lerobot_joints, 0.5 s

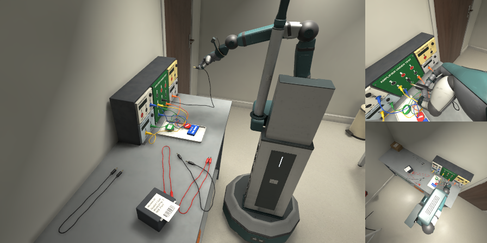R joints -92 -1 110 29 86, 3 546 341, -62 48 -62, 78 49 -40, 2, tips 18 34 106, 19 57 108, 6 45 62. Torso joints 620. Base. Camera -1207 268 857, 78 24 -58, 30 -95 0
{"j1.pos": -92.4, "j2.pos": -0.9, "j3.pos": 109.5, "j4.pos": 28.6, "j5.pos": 85.6, "grip.pos": 2, "thumb_x.pos": 18.0, "thumb_y.pos": 34.2, "thumb_z.pos": 106.2, "index_x.pos": 19.0, "index_y.pos": 56.8, "index_z.pos": 108.2, "middle_x.pos": 6.2, "middle_y.pos": 45.0, "middle_z.pos": 62.4, "t1.pos": 619.9, "forward.pos": 0.0, "left.pos": 0.0, "turn_left.pos": 0.0}

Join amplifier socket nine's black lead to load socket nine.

{"j1.pos": -92.5, "j2.pos": -0.9, "j3.pos": 109.5, "j4.pos": 28.7, "j5.pos": 85.6, "grip.pos": 0, "thumb_x.pos": 18.6, "thumb_y.pos": 38.4, "thumb_z.pos": 104.1, "index_x.pos": 19.6, "index_y.pos": 52.3, "index_z.pos": 105.8, "middle_x.pos": 6.2, "middle_y.pos": 45.0, "middle_z.pos": 62.8, "t1.pos": 619.9, "forward.pos": 95.7, "left.pos": -0.2, "turn_left.pos": -0.2}
